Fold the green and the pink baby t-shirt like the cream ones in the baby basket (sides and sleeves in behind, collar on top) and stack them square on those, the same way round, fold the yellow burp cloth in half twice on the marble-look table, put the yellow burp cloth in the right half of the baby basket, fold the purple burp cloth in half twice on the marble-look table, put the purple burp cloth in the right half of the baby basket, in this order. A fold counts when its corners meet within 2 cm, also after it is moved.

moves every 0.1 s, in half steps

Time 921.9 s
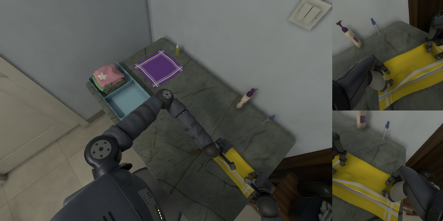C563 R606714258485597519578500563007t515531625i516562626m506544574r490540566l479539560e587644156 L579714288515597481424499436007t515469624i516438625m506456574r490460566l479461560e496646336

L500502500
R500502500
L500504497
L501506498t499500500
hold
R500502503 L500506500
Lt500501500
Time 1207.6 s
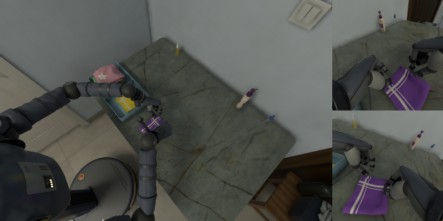C563 R490697318479594527583503555000t515537625i517551625m506544574r490540566l478539560e476680215 L485697339515589457407498463000t515464624i516441625m506456574r490460566l479461560e375662358

R480508486502512501500t500506500 L502508491503524500500t500496500i500505500
R482508487503512500500t500504499i500496499l501500499 L505506491503524500500t500496500i500505500
R485508487503512500500t501505498i501494498m500500498r500501498l501501498 L505508491503524500500t500496500i501505500e516494493
R485510487502510501500t500505498m500500497r500500497l501500497 L504508493501524498500t500498499i500502499
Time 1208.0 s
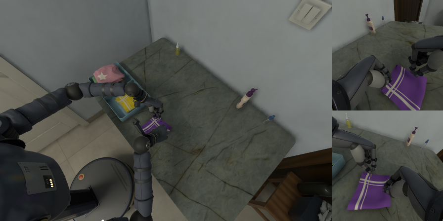C563 R486699315482594530588502547000t515540625i517551626m506544574r490540565l479539559e474684213 L485699337507590457402498481000t515460625i516446626m506456574r490460566l479461560e378661356

R486510488502510501500m500500497r500500497 L504510495501524498500t500493498i501508498m500500498r500500498l500500498
R486512491503512500500m500500497r500500497l500500498e495508493 L504512493503522500500t501491497i502509497m500500497r500500497
R490512494503512500500m500500497e494508495 L502512494503522500500t501495499i501505499m500500497r500500497l500500497
R491512492501512498500r500501498l500501499 L504510495501524498500i501505498m500500497r500500497
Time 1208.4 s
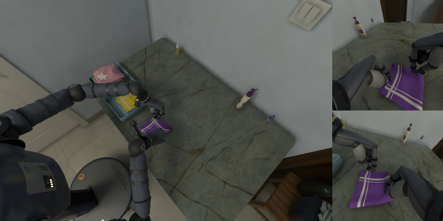C563 R483701313484593534592501539000t515540625i517551625m506544569r490540562l479539556e472686211 L486701335500591458400499499000t515459624i517448626m506456571r490460564l479461557e383662354

R492512494503512500500l500501499 L503512497504524498500m500500497l500500498
R493512496503510500500t501505498i501496498 L501514496504524498500r500499498l500499498
R494514498502510501500i501496499 L503514497503524500500
R497516497502510501500t500504498 L501514498503522500500
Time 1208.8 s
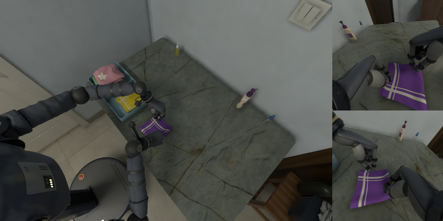C563 R482704312487592536595501531000t515540624i517551625m506544568r490541561l479540555e470689211 L486705335493592461402500518000t515459624i517448626m506456569r490459561l478460555e388662350

R498522499501508498500 L501520498501514498500
R498526499 L500524500i500504499
R500528500 L500528500t500496498
R500528500 L499530502
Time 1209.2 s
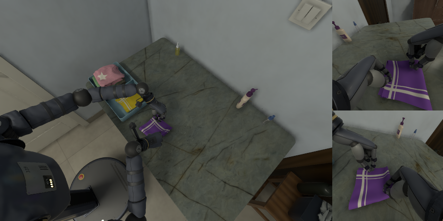C563 R482710312489592537596500528000t515539624i518550625m506544568r490541561l479540555e467691210 L486710335491592462403501524000t515458624i516447626m506456568r490459561l478459555e390663347

R500524500 L500526500i501505498
R500516500t501506498i501494498 L500516500
R500508500t501508498i501493497m500500498r500501498l500500499 L500508500i501504499
Rm500500497l500501498
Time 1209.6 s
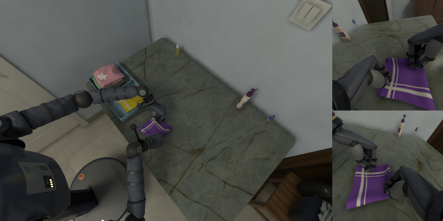C563 R482714312489592537596500528000t515539624i518550625m506544568r490541560l479540555e466692209 L486714335491592462403501524000t515459624i517447626m506456568r490459561l478459555e391665346

Ri500493497r500501498
Rt501508498r499501498l500501498
Rm500501499
Lt501496499i501503499
R500502500 L498500499
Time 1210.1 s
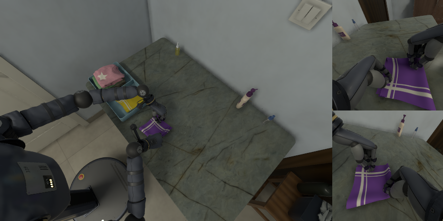C563 R482714312489592537596500528000t515540624i517550625m506545565r490542558l478542552e466692209 L486714335491592462403501524000t515459624i517448626m506456568r490459561l478459555e391665346

R500506500 L498504499
R499508502 L498506499t500497499
R499506502 L501506498t500496498i500505498
L501504498t500493498i500507497m500500498r500499498l500500499
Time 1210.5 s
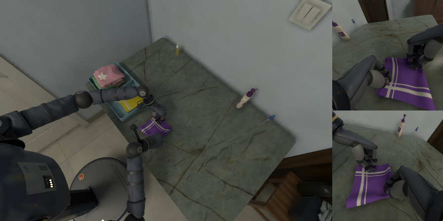C563 R481714312489592538596500528000t515540624i517551625m506545565r490542558l478542552e466693209 L486715334491592462403501524000t515458624i517449625m506456568r490459561l478459555e391665346

R500506500 L500504497
Lt501493498i501506498m500500497r500499498l500500498
Li501507498r499499498
Ll500499499
Lt501493498
Li501508497
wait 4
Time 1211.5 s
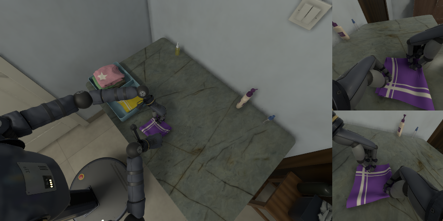C563 R481715312489592538596500528000t515541624i517551625m506545565r490542558l478542552e466693209 L486714334491592462403501524000t514458624i517448625m506456565r489457558l478459553e390665346

R503504500499498502500 L499506502500498500500
R503504500499494502500 L496504502500494500500
R504504498500490500500 L494504500500490503500
R506504500500486500500 L492504501499486502500
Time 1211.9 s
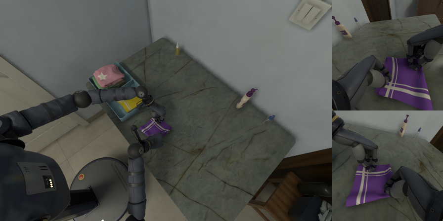C563 R482715312487592537594500534000t515540625i517551625m506545565r490542558l478542552e467692208 L486714334493592461402500518000t514457624i516447626m506456565r489457558l478459553e389666347

R507504498500484500500 L490504499500484500500
R507504498500484500500 L490506499500484500500
R507504498500482500500 L489506501500484500500
R507506498500482500500 L487504500500482500500
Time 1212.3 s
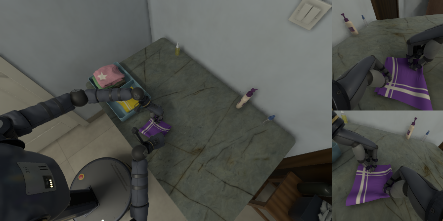C563 R483715312482592535589500546000t516540625i517551625m506545565r490542558l478542552e469690205 L484714334498592461400501506000t514457624i516447626m506456565r489457558l478459553e382668350

R505506497500482500500 L487504497500482500500
R504506495499482502500 L487506497499482502500
R504506495497484500500 L487506497499482502500
R504506495498484499500 L485504496500482500500
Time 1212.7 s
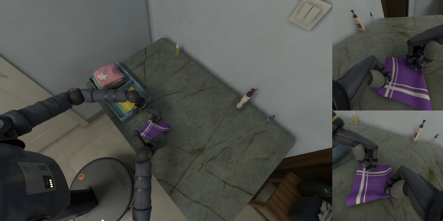C563 R483715311478592532582500557000t516540625i517551625m506545565r490542558l478542552e471688202 L481714333504592461400501492000t514457624i516447626m506456565r489457558l478459553e377669353

R503506497500482500500 L484504494502482501500
R503506497500482500500 L484504494500482500500
R503506497500482500500 L485506496500484500500
R501506496500482500500 L485504493499484502500
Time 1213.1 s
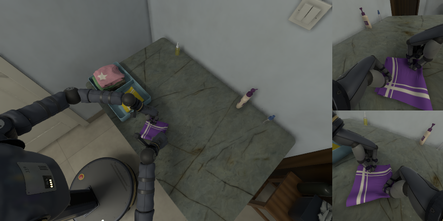C563 R483715311474592529574500567000t516540625i517551625m506545565r490542558l478542552e473685200 L478714332509592462402501480000t514457624i516447626m506456565r489457558l478459553e371671355

R501506496500482500500 L484504491499482502500
R501506496497482500500 L484504491500482500500
R498506496497482500500 L482504493500482500500
R498506496500482500500 L484504491499482502500
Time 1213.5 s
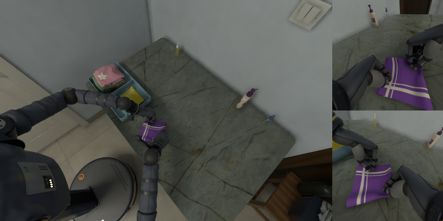C563 R483715310470592525564500577000t516541624i517551625m506545565r490542558l478542552e475683199 L475714331514592463406501466000t514457624i516447626m506456565r489457558l478459553e367672356

R498506496500482500500 L482504490500482503500
R498506496500482500500 L482504490502482501500
R497506495500482500500 L482506490500482500500
R495506496499482502500 L482506490500484500500
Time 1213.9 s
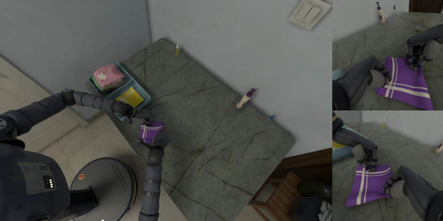C563 R482715309467592521553500584000t516541624i517551625m506545565r490542558l478542552e477681198 L472714329519592466411501454000t514457624i516447626m506456565r489457558l478459553e363675355

R495506496499482502500 L482504487499484502500
R495506496498482499500 L482504487499482502500
R494504495498484499500 L482506487500482500500
R494504495500482500500 L480504486500482500500
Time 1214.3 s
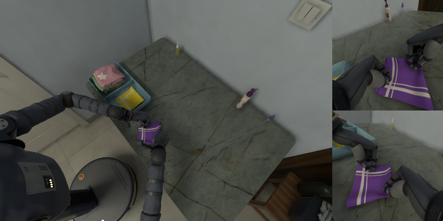C563 R481715308465592516542500591000t515541624i517551625m506545565r490542558l478542552e478679199 L468714326523592468418501443000t514457624i516447626m506456565r489457558l478459553e360678354

R493506496500482500500 L479506485499482502500
R493504496499482502500 L480506486502482501500
R491504495499482502500 L480506486502482501500
R491504495500482500500 L480506483499482502500
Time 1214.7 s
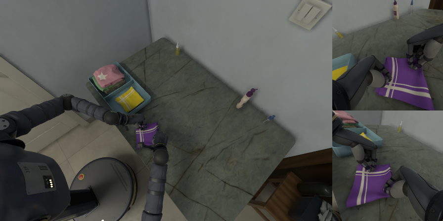C563 R480715307463592512530500596000t515541624i517551625m506545565r490542558l478542552e479678199 L464714323527592472426501432000t515457624i516447626m506456565r489457558l478459553e358682352

R491504495500482500500 L480506483499482502500
R491504495500482500500 L480506483500484500500
R490502497500482500500 L480506483500484500500
R488502495499482502500 L480506483500482503500
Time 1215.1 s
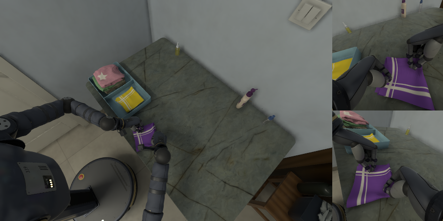C563 R478715306462592507517500599000t515541624i517551625m506545565r490542558l478542552e480678200 L460715320531592475436501423000t515457624i516447626m506456565r489457558l478459553e357686349

R488502495499482502500 L479506482500482503500
R488502495500482500500 L480508480499482502500
R487502497500482500500 L480508480500482500500
R487500497500482500500 L479508482500482500500
